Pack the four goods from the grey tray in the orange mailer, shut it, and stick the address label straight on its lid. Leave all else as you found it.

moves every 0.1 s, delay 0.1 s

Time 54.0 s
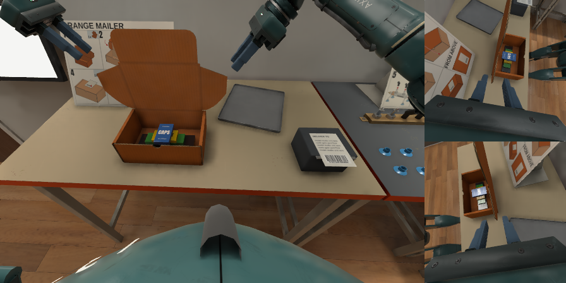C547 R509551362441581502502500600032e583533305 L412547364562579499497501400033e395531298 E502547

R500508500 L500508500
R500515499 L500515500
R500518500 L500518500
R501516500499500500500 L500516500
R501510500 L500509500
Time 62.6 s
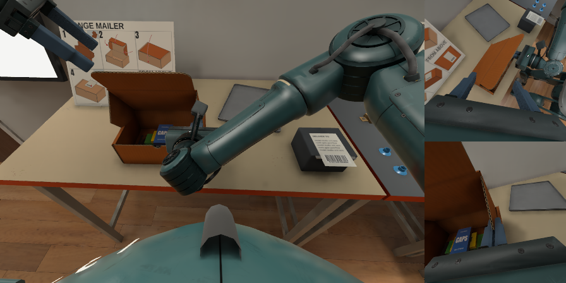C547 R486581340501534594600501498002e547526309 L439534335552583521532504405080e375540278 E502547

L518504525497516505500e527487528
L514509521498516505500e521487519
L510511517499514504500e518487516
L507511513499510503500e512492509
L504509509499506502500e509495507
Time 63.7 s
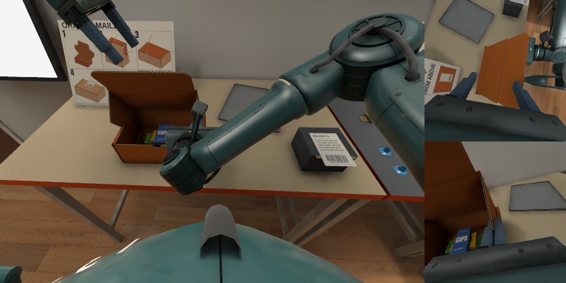C547 R486581340501534594600501498002e547526309 L448539349547588499498500400080e392532295 E502547

hold
R500500501
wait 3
L507501500
L515501500
R501500501 L525503499500499500500
L531505497
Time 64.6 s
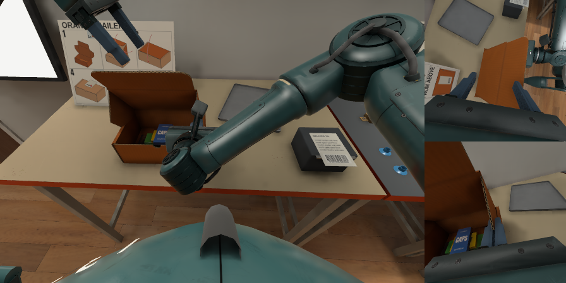C547 R486581340501534594600501498002e547526309 L452540349547588499498500400080e393532296 E502547

L527510491500499500500
L518516485
L508521484
L502525486
L501529490
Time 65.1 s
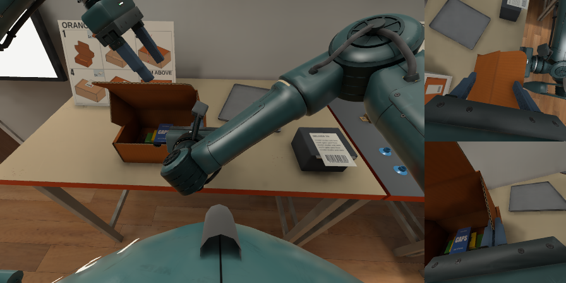C547 R486581341502533594600501498002e547526309 L463547343547588500499500400080e394535297 E502547

L500532495500500500489
L500533501
L500531506501500500477
L500525509
R499500499501500500512 L500518509
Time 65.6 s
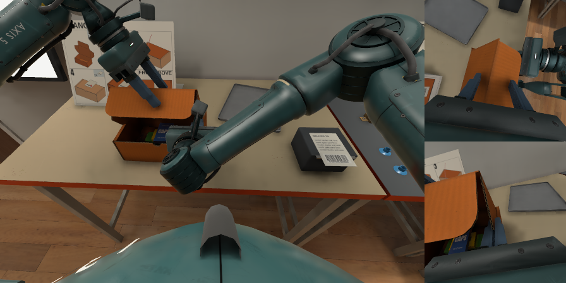C547 R486581341503533594600500497002e547526309 L463562342547588499499500400057e390543294 E502547

R500499499 L500513506500500500500
R501500499e499493499
R502500500e499493499
R501501499e498495499 L500502502500500500489
R500501493e494493498
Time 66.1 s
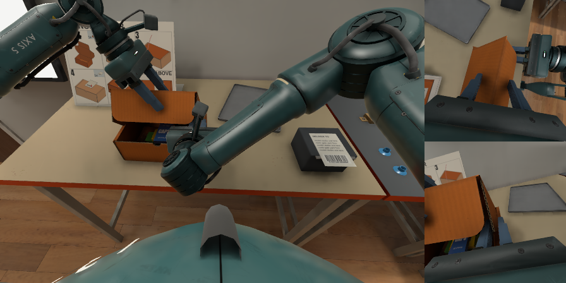C547 R487581341503532595600500497014e547525308 L463566343547588499499500400056e390545294 E502547

R499500486e488488496 L500502501
R499499479e482482493
R501500475e484486494
R508499481e495494497
R517499491e509494500 L500501500501500500500
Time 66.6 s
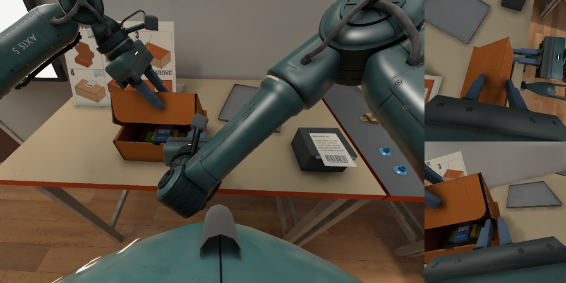C547 R487581331502532595600500498014e540519306 L463566344547588499499500400046e390545294 E502547

R531498497 L500503498503500500503
R541495499499500500536 L500505496505500500500
R544493503 L500509494510500500500
R541492506499500500500e542482493 L500513492514499499497
R530493505499500500500e532483492 L499516490516499499500
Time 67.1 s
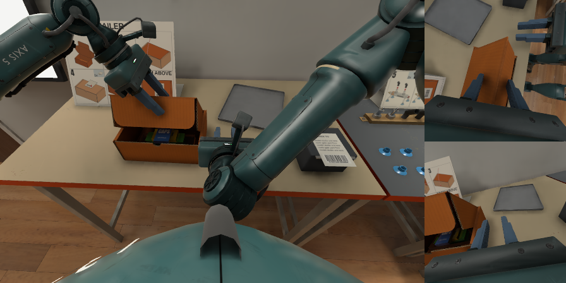C547 R506579330502533594600500498032e554513305 L463569341547588510499512401050e386546291 E502547

R519494504 L499517490518500499496
R509497503500500500500 L500517491518500499500
L500517492517500499500
L500515494515501499500
L500513495512500499500
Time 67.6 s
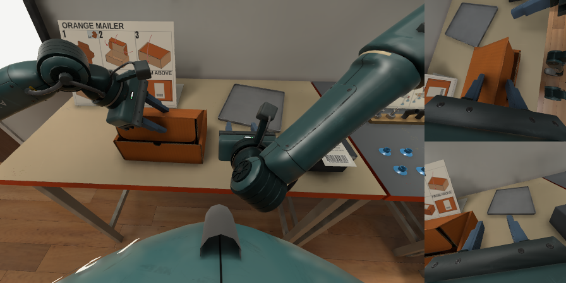C547 R514576332501534594600500498050e565508303 L463577337547579539500544410047e377551278 E502547

L500508496505500500500
L500505497499500501505
L500503498492500501500
L500503497486500500510
L500502497483500501500
